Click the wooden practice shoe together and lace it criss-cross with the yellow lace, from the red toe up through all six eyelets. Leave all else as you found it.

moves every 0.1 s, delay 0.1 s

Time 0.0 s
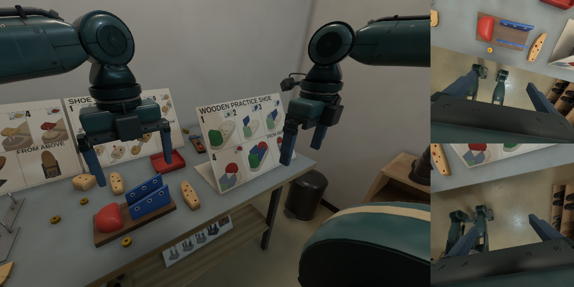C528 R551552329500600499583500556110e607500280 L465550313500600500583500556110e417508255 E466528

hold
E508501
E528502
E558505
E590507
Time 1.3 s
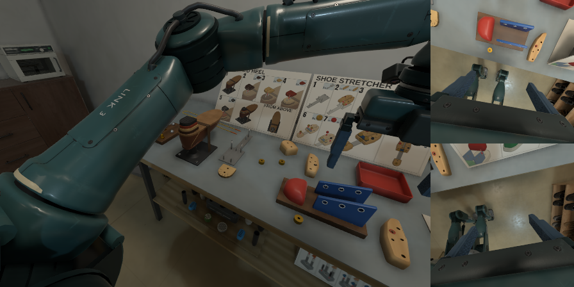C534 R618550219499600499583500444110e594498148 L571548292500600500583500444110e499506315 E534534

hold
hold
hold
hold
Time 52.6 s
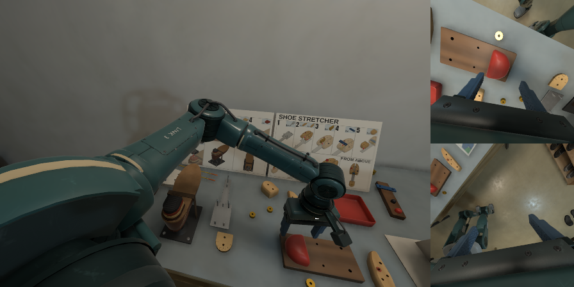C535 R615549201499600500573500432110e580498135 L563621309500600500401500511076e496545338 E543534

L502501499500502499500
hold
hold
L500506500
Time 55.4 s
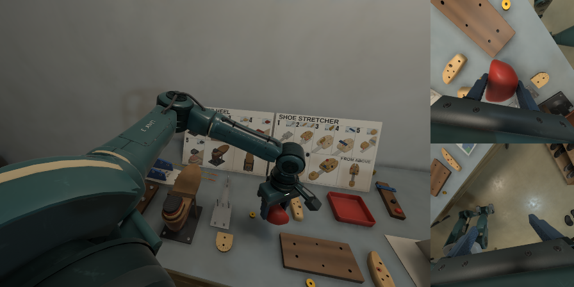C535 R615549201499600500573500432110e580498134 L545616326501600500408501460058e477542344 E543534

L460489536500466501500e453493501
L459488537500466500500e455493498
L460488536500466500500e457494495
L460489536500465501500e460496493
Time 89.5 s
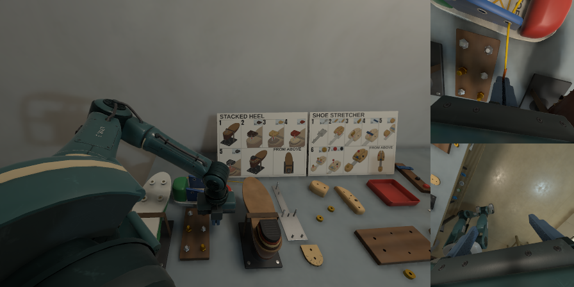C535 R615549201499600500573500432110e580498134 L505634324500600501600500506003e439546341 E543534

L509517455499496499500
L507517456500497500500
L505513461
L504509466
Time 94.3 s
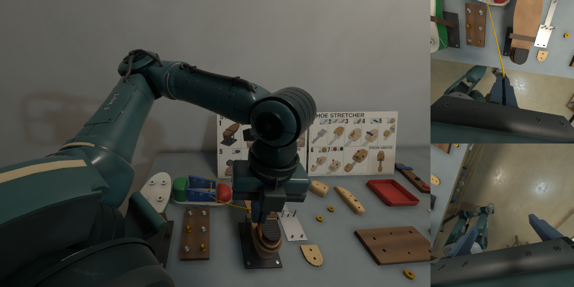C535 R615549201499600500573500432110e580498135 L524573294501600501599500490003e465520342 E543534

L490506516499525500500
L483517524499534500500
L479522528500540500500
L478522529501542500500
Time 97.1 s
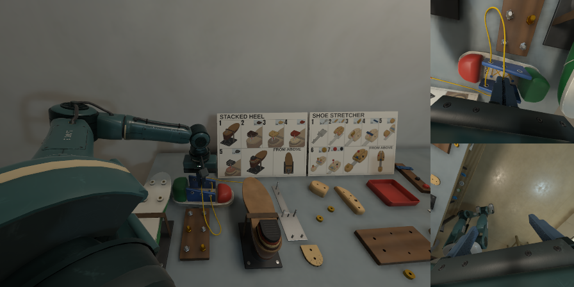C535 R615549201499600500573500432110e580498134 L490622358501600501400501501003e422545333 E543534

L500513501500501500500
L500512501
L500507502
L500503504
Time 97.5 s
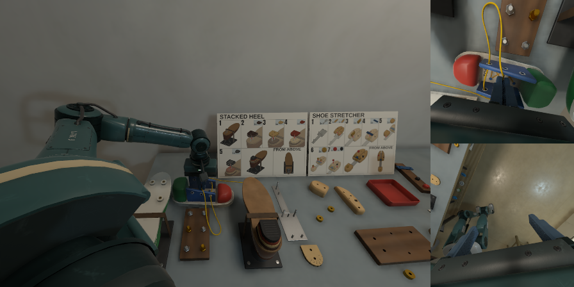C535 R615549201499600500573500432110e580498134 L490627358500600501400500503003e423546334 E543534

L500501508
L501501512
L501500513
L500500511
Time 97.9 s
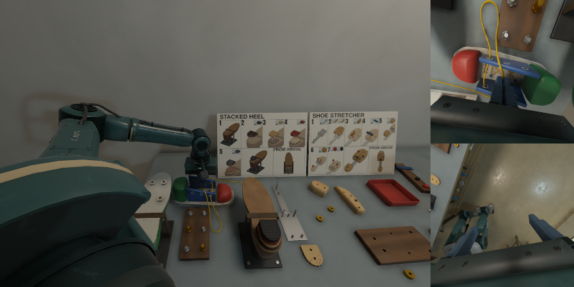C535 R615549201499600500573500432110e580498134 L490628362501600501400501503003e425546334 E543534

L500501507
L500501504500500500511
L500501502
hold
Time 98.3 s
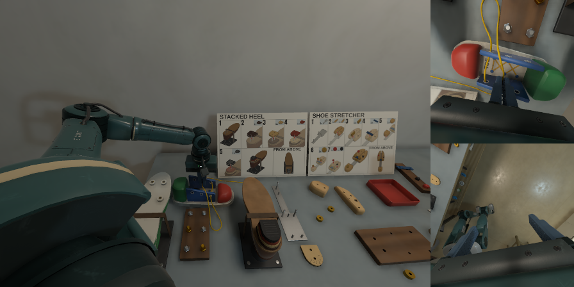C535 R615549201499600500573500432110e580498134 L490628365501600501400501503013e426546335 E543534

hold
L500499500
L500494499
L500488499
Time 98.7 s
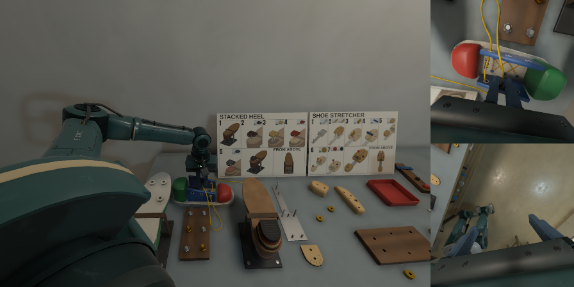C535 R615549201499600500573500432110e580498134 L490627365501600501400501503014e426546335 E543534

L500483499
L500481500
L500485506
L500492512
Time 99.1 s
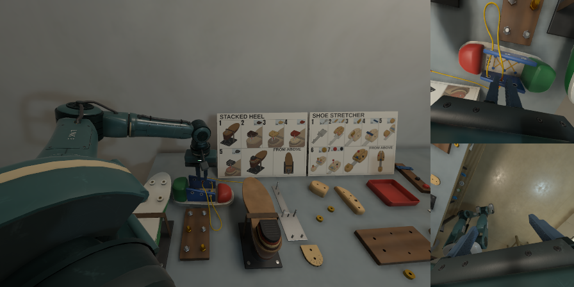C535 R615549201499600500573500432110e580498134 L490621365501600501400501503014e424545334 E543534

L501497516
L501500517
L500503514
L500505509
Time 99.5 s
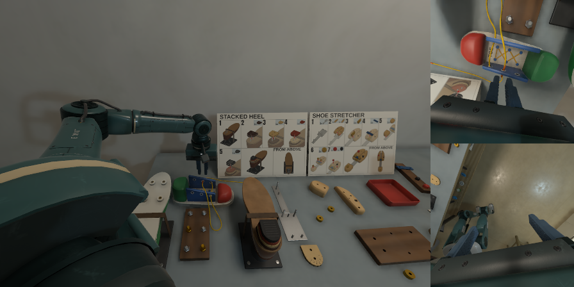C535 R615549201499600500573500432110e580498134 L491619372501600501400501503014e426545335 E543534

hold
L500501501
hold
hold
L500510499
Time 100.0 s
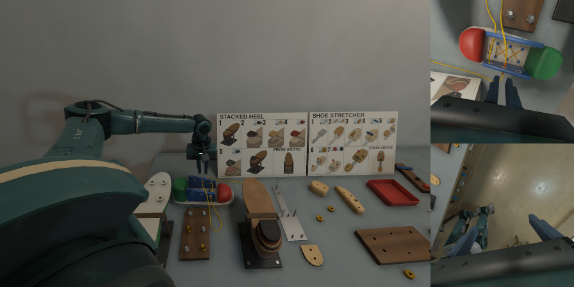C535 R615549201499600500573500432110e580498134 L491621373500600501400500503014e428545336 E543534

L500520498
L500522499e506502503
L500518499
L500510499
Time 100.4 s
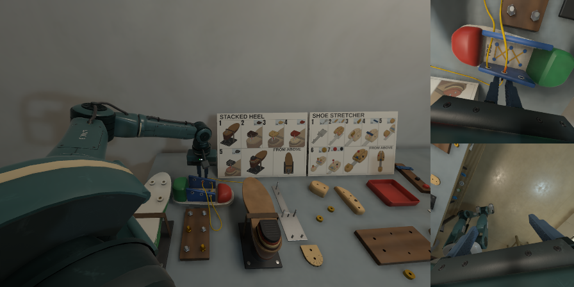C535 R615549201499600500573500432110e580498134 L491628373500600501400500503014e429546337 E543534

L500504499500500500486
hold
hold
hold
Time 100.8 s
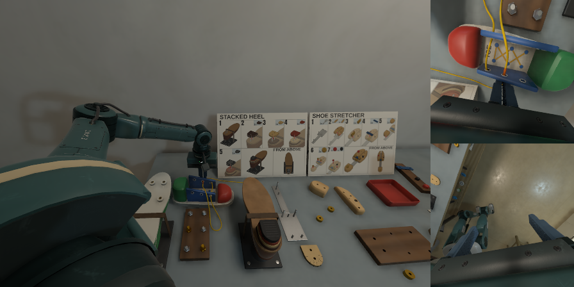C535 R615549201499600500573500432110e580498134 L491630373500600501400500503004e430547337 E543534

L500500501
L500499504
L500499508
L499499515500499500500
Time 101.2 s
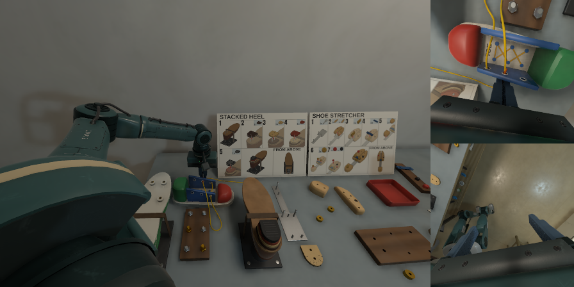C535 R615549201499600500573500432110e580498134 L491630374501600501400501503003e430547337 E543534

L496499519500497500500
L487501520500489500500
L476503518500479500500
L463504517501470500500
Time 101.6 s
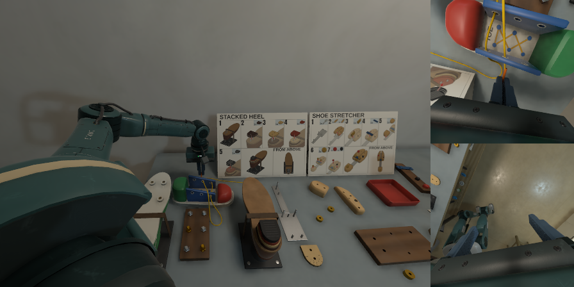C535 R615550201499600500573500432110e580498134 L487630382501600500400501490003e432547338 E543534

L456505515501464500500
L452507516500463500500
L453509518500466500500
L454512521500473500500
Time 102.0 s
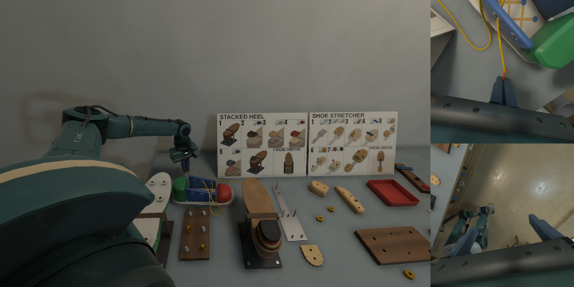C535 R615549201499600500573500432110e580498134 L468633389501600500419501442003e425548335 E543534

L457515524500481501500
L459517527501487501500e513507507
L461518528501491500500
L465513527501495500500
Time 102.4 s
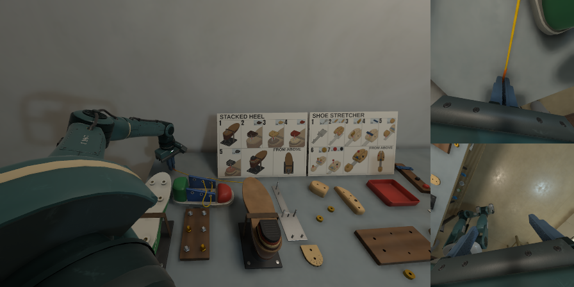C535 R615549201499600500573500432110e580498134 L449639400501600500438501422003e427550335 E543534

L469511523500497501500
L477507517
L485504511
L490501508e535523502
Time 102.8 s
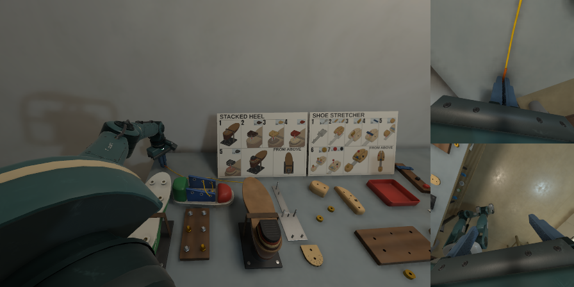C535 R615549201499600500573500432110e580498134 L437644409501600500441500419003e439559339 E543534

L494501504e530518502
Le513508499
hold
L500500500
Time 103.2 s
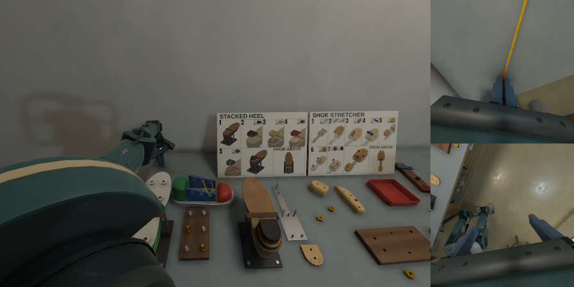C535 R615549201499600500573500432110e580498134 L435644410500600500441500419003e449566340 E543534

hold
hold
hold
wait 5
L500500500500500500515
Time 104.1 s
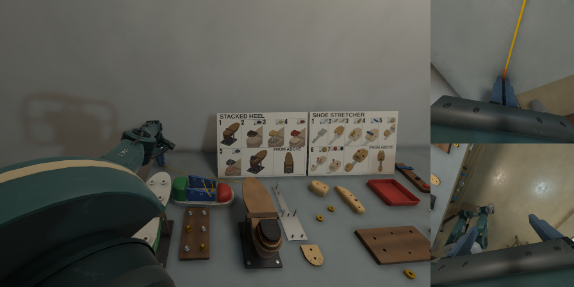C535 R615549201499600500573500432110e580498134 L435644410500600500441500419003e449566340 E543534

Le497498499
L500498500e487500495
L502493500e475504491
L505487499501499500510e461506485
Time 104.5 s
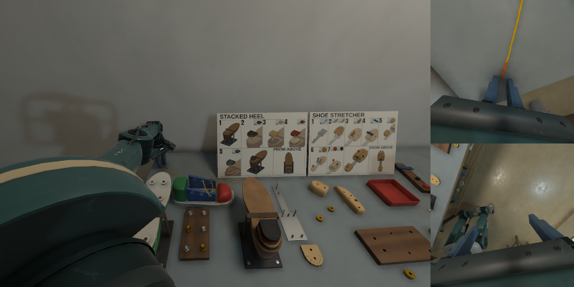C535 R615549201499600500573500432110e580498134 L436645409501600499440500420018e448566339 E543534

L511481495
L519479492
L519482489
L515494489
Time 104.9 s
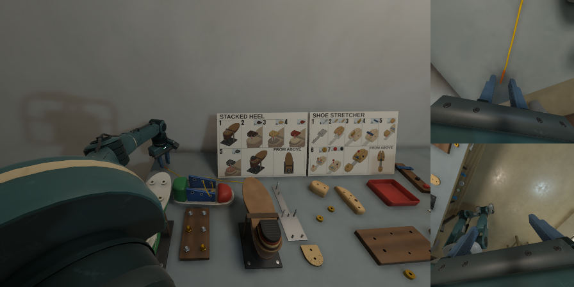C535 R615549201499600500573500432110e581498134 L442640406500600501441501419028e432568333 E543534

hold
hold
hold
hold
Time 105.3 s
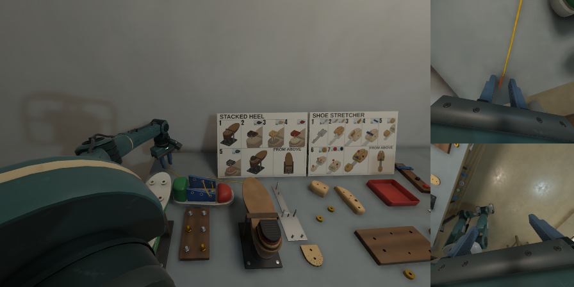C535 R615549201499600500573500432110e580498134 L444639404501600501441501419028e428567332 E543534

hold
L501506499500502500500
L501511499500503500500
L500513499
L500512500
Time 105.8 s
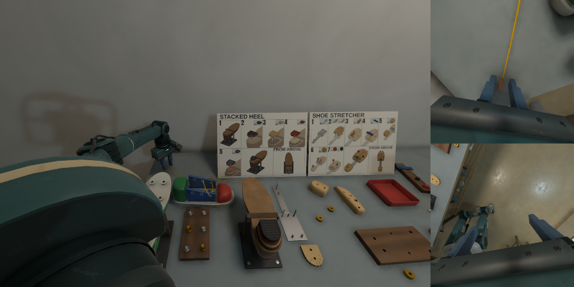C535 R615549201499600500573500432110e580498134 L445642403501600501439501420028e429568332 E543534

L500508500
L500502500500500500472
hold
hold
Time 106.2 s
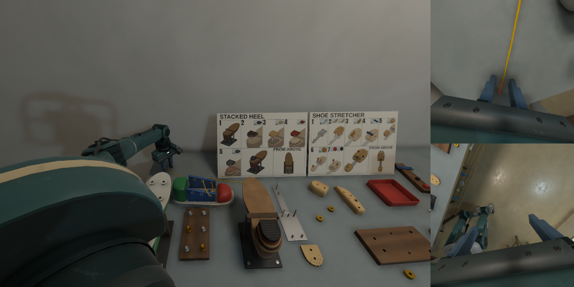C535 R615549201499600500573500432110e580498134 L445645403501600500439501421026e430570332 E543534

hold
hold
hold
L500499500
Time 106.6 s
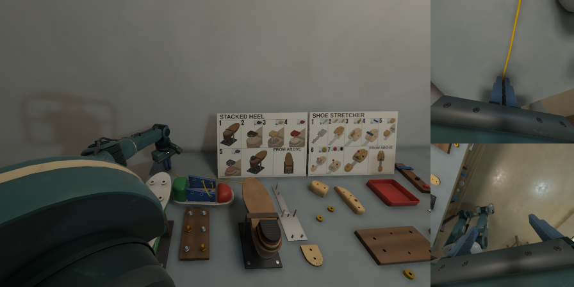C535 R615549201499600500573500432110e580498134 L445645403501600500439501421003e430570332 E543534

L501492498500497500500
L503483496500492500500
L506469493500485500500
L511458490500478500500
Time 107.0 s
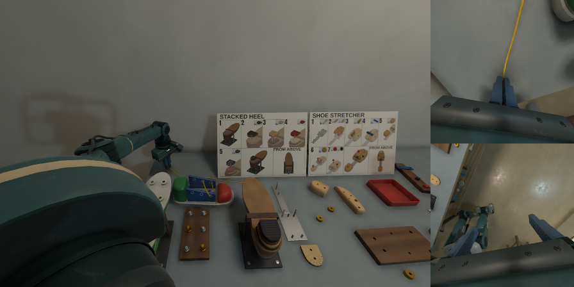C535 R615549201499600500573500432110e580498134 L446640402500600501446501416003e427568331 E543534

L516459485500470500500
L521467482500463500500
L524477480500460499500
L526483479500459499500
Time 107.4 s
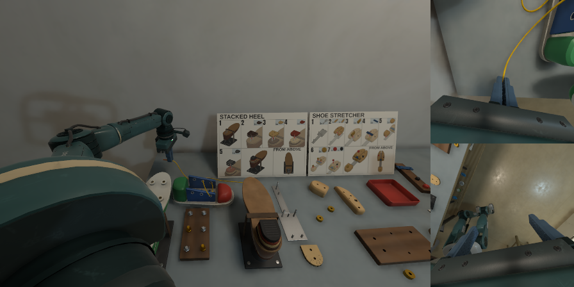C535 R615549201499600500573500432110e580498134 L453623395500600501491501400003e419559329 E543534

L526485478499458499500
L526486479499459499500
L526488480500459500500
L526490481500459500500
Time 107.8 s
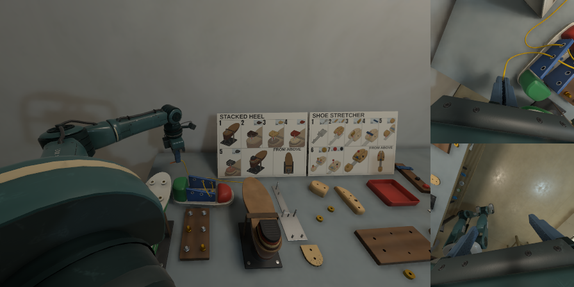C535 R615549201499600499573500432110e580498134 L466616385500600501557501418003e416556327 E543534

L526493481500459499500
L526495482500459499500e505503503
L526497482500459500500
L525499481500461500500
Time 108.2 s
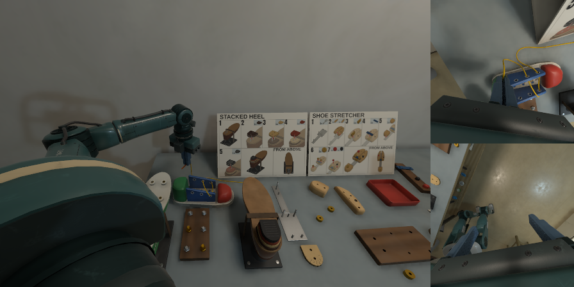C535 R615549201499600499573500432110e580498134 L475614378500600501591500459003e418557328 E543534

L518506477500470499500
L510512474500481499500
L503514476500491500500
L500513482
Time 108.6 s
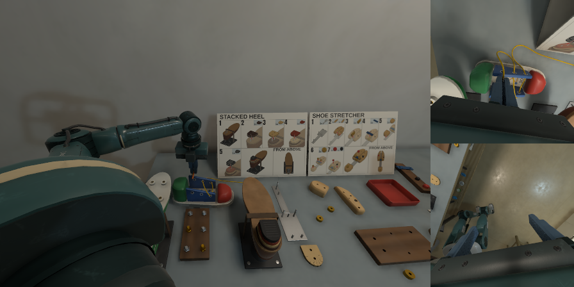C535 R615549201499600500573500432110e580498134 L482617368500600501600500496003e418559328 E543534

L499508490
hold
hold
hold
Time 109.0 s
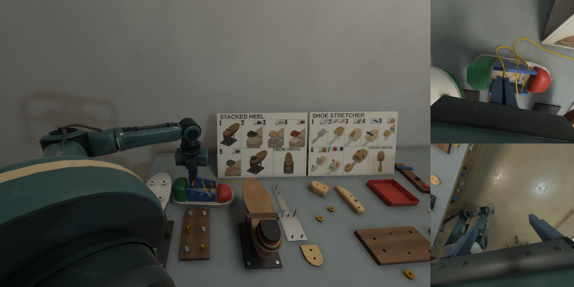C535 R615549201499600500573500432110e580498134 L482620364500600501600500497003e416558327 E543534

hold
hold
hold
hold
